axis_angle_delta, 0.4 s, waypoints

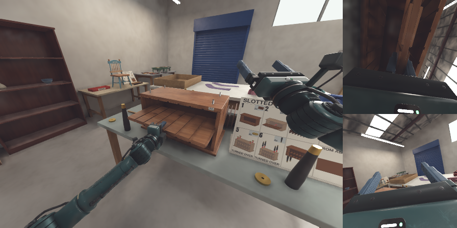R 521 -260 430, 88 9 46, 10 -100 0, 110. L 632 55 139, 95 -32 0, 0 0 100, 18. Base. Head 2 25. Camera 122 3 444, 91 3 -42, 3 -100 0

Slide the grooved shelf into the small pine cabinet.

right position: -0.1 0.0 0.0; rotation: -0.10 -0.87 0.48 0.1
left position: 6.3 -3.9 0.4; rotation: -0.45 -0.89 -0.10 1.3; gripper: 0.0
base: 0.0 0.0 0.0
head: 0.0 0.1
